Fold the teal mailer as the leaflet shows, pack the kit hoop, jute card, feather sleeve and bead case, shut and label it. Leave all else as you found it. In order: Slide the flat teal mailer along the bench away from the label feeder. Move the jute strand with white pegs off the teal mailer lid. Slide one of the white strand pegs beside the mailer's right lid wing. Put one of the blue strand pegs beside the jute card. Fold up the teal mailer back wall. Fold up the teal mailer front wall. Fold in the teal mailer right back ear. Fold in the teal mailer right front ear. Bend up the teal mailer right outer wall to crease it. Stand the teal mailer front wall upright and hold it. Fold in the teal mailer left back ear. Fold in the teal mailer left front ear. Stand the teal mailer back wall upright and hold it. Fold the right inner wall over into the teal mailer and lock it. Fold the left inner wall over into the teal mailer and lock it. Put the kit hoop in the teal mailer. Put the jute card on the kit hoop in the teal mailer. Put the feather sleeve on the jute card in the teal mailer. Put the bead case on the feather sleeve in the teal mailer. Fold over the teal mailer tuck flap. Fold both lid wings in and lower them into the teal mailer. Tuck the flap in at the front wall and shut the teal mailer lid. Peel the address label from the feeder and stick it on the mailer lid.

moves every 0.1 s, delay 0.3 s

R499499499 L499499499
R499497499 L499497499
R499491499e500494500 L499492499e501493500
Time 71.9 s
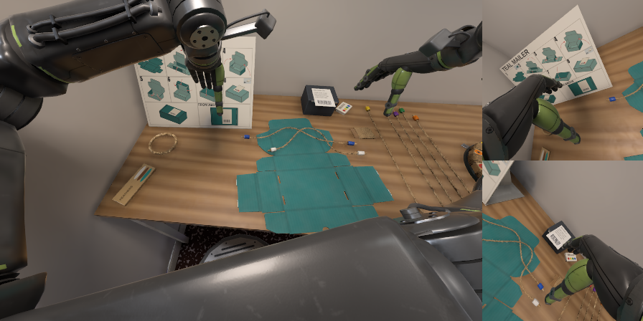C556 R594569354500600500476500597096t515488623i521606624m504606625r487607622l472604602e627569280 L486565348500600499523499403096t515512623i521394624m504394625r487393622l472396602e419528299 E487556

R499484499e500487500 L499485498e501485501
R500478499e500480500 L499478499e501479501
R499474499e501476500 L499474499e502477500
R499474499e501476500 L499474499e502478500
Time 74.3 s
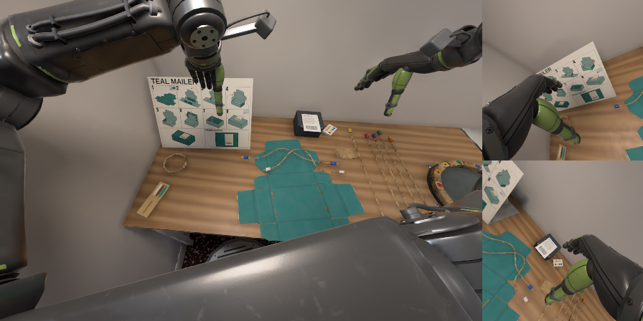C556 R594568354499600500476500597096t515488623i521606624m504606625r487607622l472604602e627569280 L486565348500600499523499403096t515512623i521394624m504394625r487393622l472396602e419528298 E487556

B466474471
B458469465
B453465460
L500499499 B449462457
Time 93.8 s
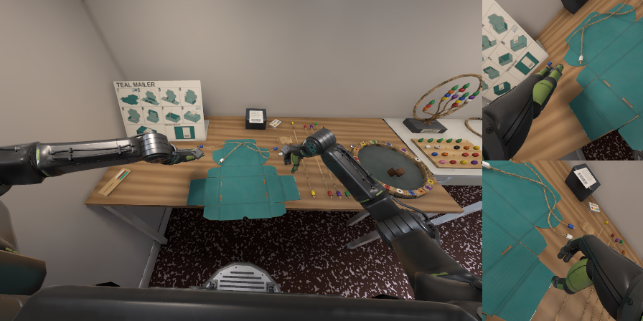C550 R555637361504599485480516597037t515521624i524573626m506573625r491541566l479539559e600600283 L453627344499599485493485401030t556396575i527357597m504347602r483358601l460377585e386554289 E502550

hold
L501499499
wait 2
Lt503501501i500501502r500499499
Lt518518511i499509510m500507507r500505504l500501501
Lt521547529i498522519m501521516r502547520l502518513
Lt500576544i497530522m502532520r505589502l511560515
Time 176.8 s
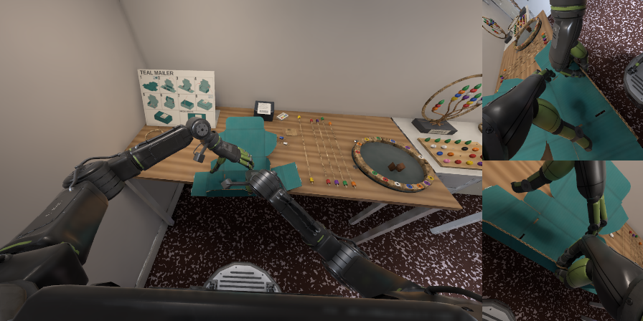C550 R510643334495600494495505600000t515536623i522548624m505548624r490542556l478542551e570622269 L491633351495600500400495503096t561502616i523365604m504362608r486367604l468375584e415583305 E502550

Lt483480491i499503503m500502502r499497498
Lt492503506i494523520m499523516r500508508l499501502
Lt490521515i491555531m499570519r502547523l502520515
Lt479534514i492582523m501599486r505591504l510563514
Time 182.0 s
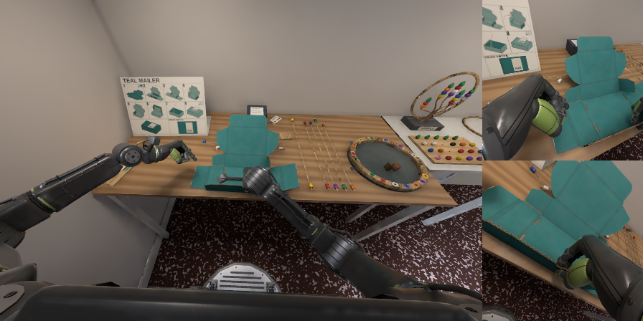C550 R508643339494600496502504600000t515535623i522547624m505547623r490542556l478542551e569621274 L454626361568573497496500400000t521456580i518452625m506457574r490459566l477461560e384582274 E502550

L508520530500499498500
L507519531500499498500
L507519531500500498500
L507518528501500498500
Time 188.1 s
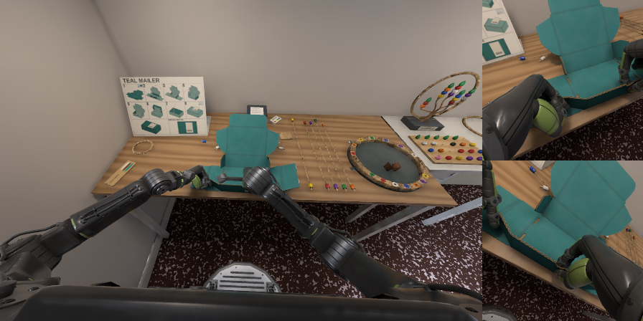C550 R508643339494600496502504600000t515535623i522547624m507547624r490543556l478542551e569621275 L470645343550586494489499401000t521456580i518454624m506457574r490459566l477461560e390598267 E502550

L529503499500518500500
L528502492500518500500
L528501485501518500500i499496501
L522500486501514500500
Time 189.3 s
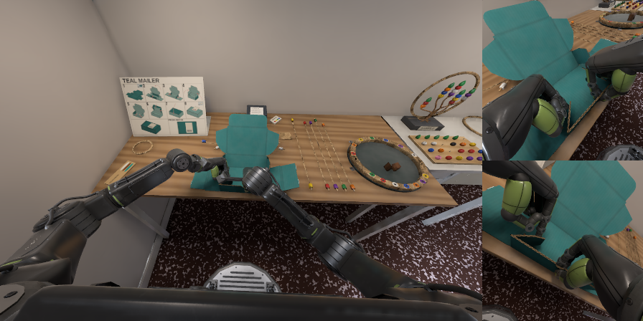C550 R507643339494600496502505600000t515535623i522547624m507547623r490543556l478542551e568621274 L485639348547585476456499410000t521456580i518452625m506457574r490459566l477461560e397595283 E502550

L480484506490487491500
L482489510488489491500
L484494513487490491500
L485497516487491490500
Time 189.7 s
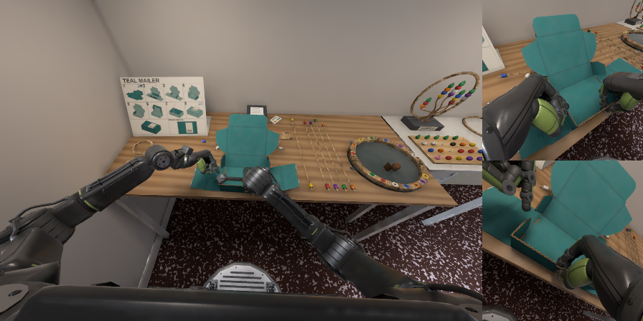C550 R508643339494600496502505600000t515535623i522547624m506547623r490543556l478542551e569621274 L476629349561576479477492403000t521456580i518452625m506457574r490459566l477461560e390591277 E502550

L486500517486492490500
L486501517486492491500
L487501516486492491500
L487501516487492490500
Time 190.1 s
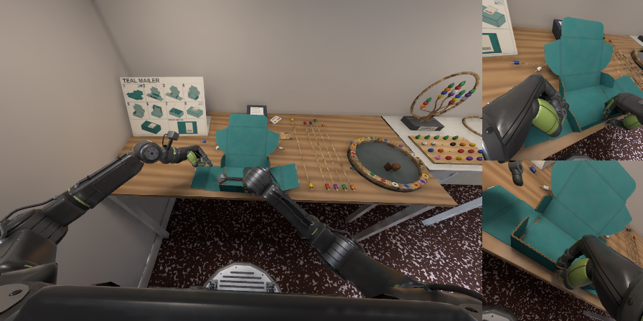C550 R508643339494600496502505600000t515535623i522547624m506547623r490543556l478542551e569621274 L469627355575562477490476403000t521456580i518452625m506457574r490459566l477461560e391591278 E502550

L487501517487492490500
L487501517486492491500
Rt505532485m499490494 L487501516486492491500
L487501516486492491500
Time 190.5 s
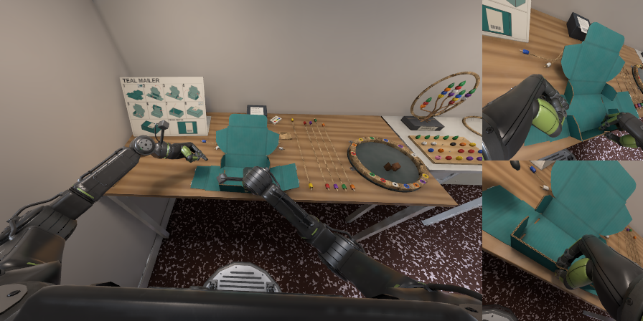C550 R508643339494600496502505600000t515535623i522547624m506547623r490543556l478542551e569621274 L463627362586545475496458409000t521456580i518452625m506457574r490459566l477461560e394593281 E502550

L487502516486492490500
Rm500491495 L490500512489494493500
L496500505495497497500
hold
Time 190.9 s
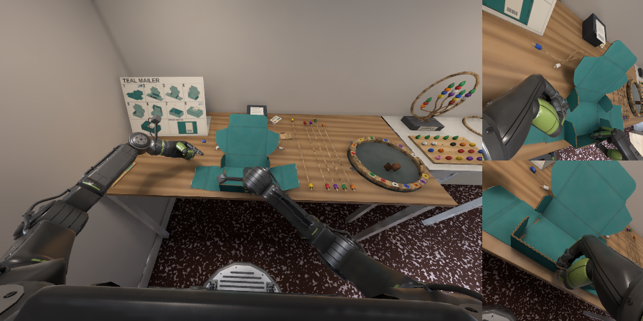C550 R508643339494600496502505600000t515535623i522547624m505547623r490543556l478542551e569621274 L457627369594527478499440420000t521456580i518452625m506457574r490459566l477461560e398593286 E502550

Rm501493496
hold
L501499499500500500500
Li500499500
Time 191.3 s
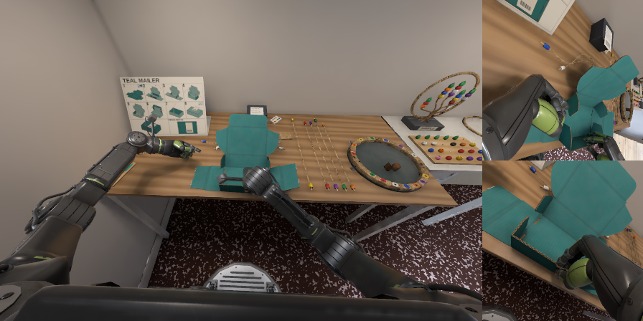C550 R508643339494600495502505600000t515535623i522547624m504547623r490543556l478542551e569621274 L455627371596521481499434424000t521456580i518452625m506457574r490459566l477461560e399593287 E502550

Lt499500510i498487503m500499505r500500501
Lt496513532i498458503m499487524r499499515l500501506
Lt497541542i499431493m498454540r497475542l499494528
Lt496570522i504431480m498423529r496439546l495460544
L501499500t496566499i505453479m499426509r497413521l490419523
Lt497543484m500454493r500432497l493421495
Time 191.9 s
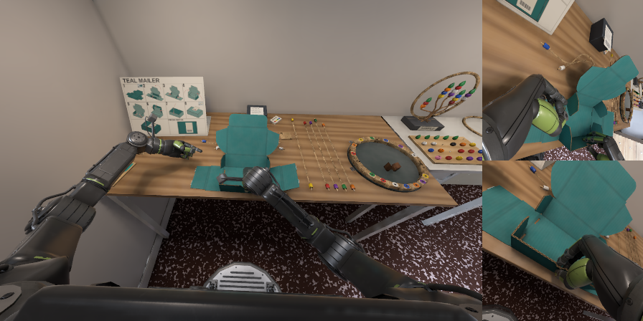C550 R508643339494600495502505600000t515535623i522547624m504547623r490543556l478542551e569621274 L455627371596521481499434425005t519460601i516430629m505452590r490460575l477462564e399593287 E502550

Lt499517488i502493493l496456482
Li501498498r501490494l501488488
R501506498499501500500 L504500499t501502497
R502504499498502500500 L515507498499498498500l499496496
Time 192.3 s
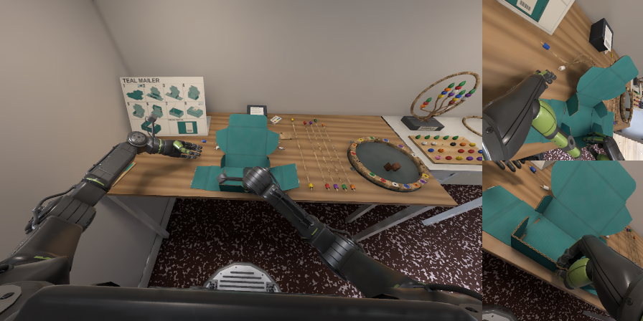C550 R508643339494600495502505600000t515535623i522547624m504547623r490543556l478542551e569621274 L455627371596521481499434425096t514533610i520371608m504372609r487374608l469383592e399593287 E502550

R502503501496503500500 L528513496498497496500t500501499
R502502501t504532485i496487493 L535511495498497496500l499496496
L536505496499498498500l499497496
L536502496e507504504
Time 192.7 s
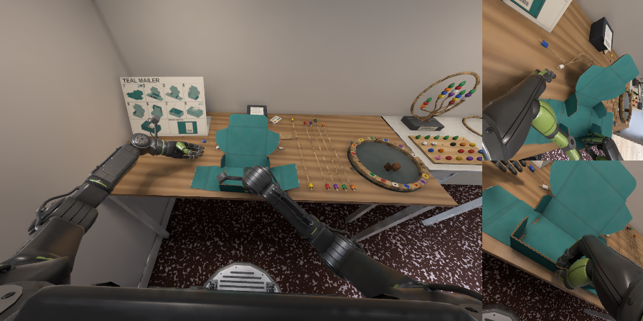C550 R508643339494600493505507600000t515535623i522547624m504547624r490543556l478542551e568620275 L461630371597518482499433426096t515536606i521370607m504370608r487369604l470378587e402596286 E502550

Ri495489495m501492496 L535500497
L535498497l500499499
L534499496
L528499491503501503500
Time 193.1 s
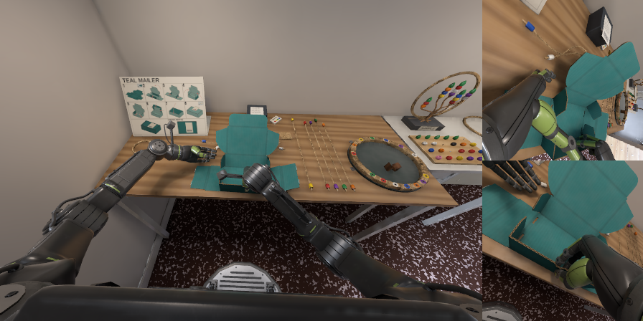C550 R508643339494600492506508600000t516535623i525547624m503547624r490543556l478542551e567620275 L476632370597516484499433426096t515536606i521370607m504370608r487369604l469375584e405598287 E502550

L520500486506503507500
Ri494488493m503491495 L513502482510503509500
L509504480512503510500
Rt503532485i494486493 L507506479514502510500
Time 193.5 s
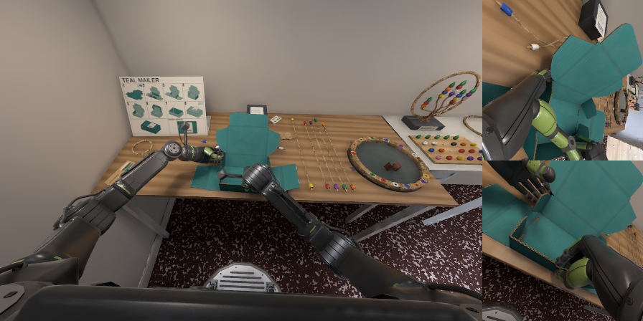C550 R508643339494600492506508600000t516535623i525547625m502547624r490543556l478542551e567620275 L488632366596521483500436423096t515536606i521370607m504370608r487369604l469375583e407599287 E502550

Ri496484492 L506508481515500509500
L504509483516500508500
L502510486516502507500i501502501
L499512489516504506500r499503502
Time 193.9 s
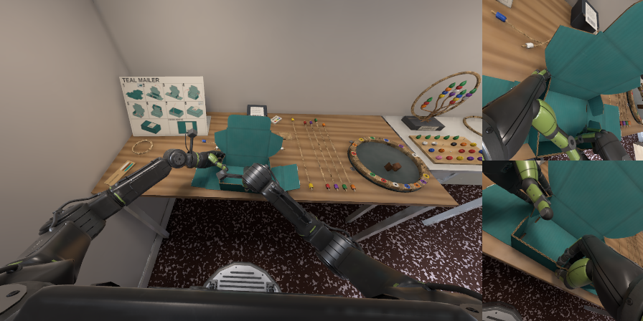C550 R508643339494600492506508600000t515536623i523548625m502548624r490543556l478542551e567620275 L490635359592538487507453412096t515536606i520369606m504370608r488367603l469375583e402599283 E502550

L497515492516506504500e495500493
Rt503531485m503490494 L496517494516508502500i501502502r500502502
L494517496515508501500
L496513498509505501500i500503503r500499500
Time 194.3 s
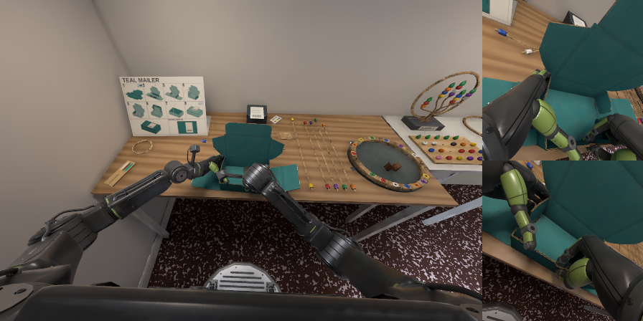C550 R508643339494600492506508600000t515536623i523548625m502548624r490543556l478542551e567620275 L490641355588548493505477403096t515536606i521369606m504369608r487369604l469375583e399601278 E502550

Lr500499499
Lt491499501i500504503
Lt489499501
Rt501524491i496488494m502491496 L500507497502501501500t487499501
